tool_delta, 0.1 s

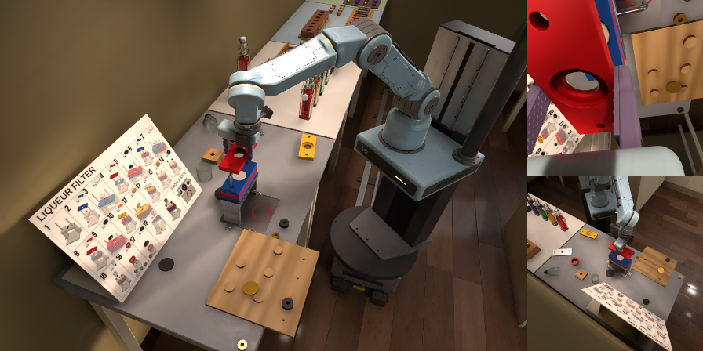R -34 612 722, 0 100 1, 94 0 -35, 55. Base. Camera 1689, 1 69 72, 100 -1 0

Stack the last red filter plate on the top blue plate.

R500500508500500500490 B500500500
